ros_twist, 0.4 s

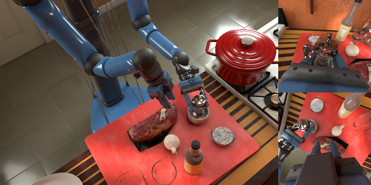R 615 5 222, 29 18 -94, 52 -85 0, 32. L 651 133 99, 89 -30 -34, -31 -95 0, 55. Camera 1044 -306 1046, -53 24 -81, 57 81 -12

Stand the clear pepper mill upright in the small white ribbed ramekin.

right_twist: {linear: {x: 0.000, y: 0.000, z: 0.000}, angular: {x: 0.00, y: 0.00, z: 0.00}}
right_gripper: {position: 0.032}
left_twist: {linear: {x: -0.001, y: -0.001, z: -0.003}, angular: {x: 0.00, y: 0.00, z: 0.00}}
left_gripper: {position: 0.068}
